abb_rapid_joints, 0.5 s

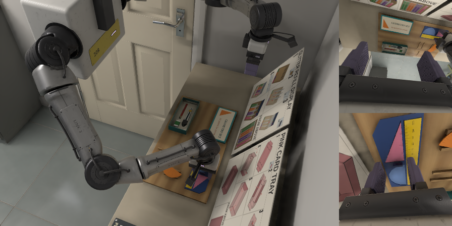R joints 43 31 -54 88 53 -92 131, 541 -194 43, 1 5 -100, -100 -3 -1, 43. L joints 88 19 -73 76 84 -105 56, 606 84 350, 0 0 -100, 0 -100 0, 94. Torso joints 404. Base. Camera 663 -805 1048, -25 61 -75, 93 37 -1
T_ROB_R: MoveAbsJ [43.3,31.1,-54.2,87.9,52.8,-91.7,130.8], vmax, fine, tool0;
T_ROB_R: g_MoveTo 42.7;
T_ROB_L: MoveAbsJ [88.3,18.9,-73.1,75.8,84.3,-105.4,55.9], vmax, fine, tool0;
T_ROB_L: g_MoveTo 94.0;
Set_torso [403.8];
Set_base [0.0,0.0,0.0];

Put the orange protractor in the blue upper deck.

T_ROB_R: MoveAbsJ [42.8,39.5,-60.4,99.7,56.6,-90.1,103.5], vmax, fine, tool0;
T_ROB_R: g_MoveTo 51.4;
T_ROB_L: MoveAbsJ [88.2,18.9,-73.2,75.9,84.2,-105.3,56.0], vmax, fine, tool0;
Set_base [-0.2,0.0,0.0];
